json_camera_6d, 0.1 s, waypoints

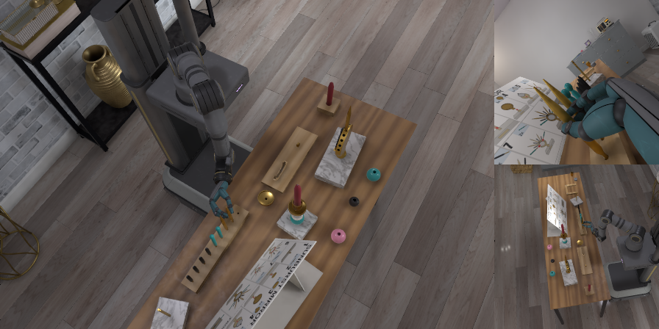R -62 156 1354, 57 70 -43, -82 55 -17, 9, tips 12 30 105, 18 51 106, 3 51 105. Base. Camera 2103, -10 -46 -88
{"arm": {"position": [-0.062, 0.156, 1.354], "rotation": [-0.115, -0.450, -0.885, -0.816, 0.550, -0.174], "gripper": 0.009, "thumb": [0.012, 0.030, 0.105], "index": [0.018, 0.051, 0.106], "middle": [0.003, 0.051, 0.105]}, "base": [0.000, 0.000, 0.000]}

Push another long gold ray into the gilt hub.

{"arm": {"position": [-0.062, 0.148, 1.342], "rotation": [-0.103, -0.469, -0.877, -0.819, 0.541, -0.193], "gripper": 0.000, "thumb": [0.012, 0.035, 0.104], "index": [0.018, 0.048, 0.105], "middle": [0.003, 0.049, 0.104]}, "base": [0.000, 0.000, 0.001]}
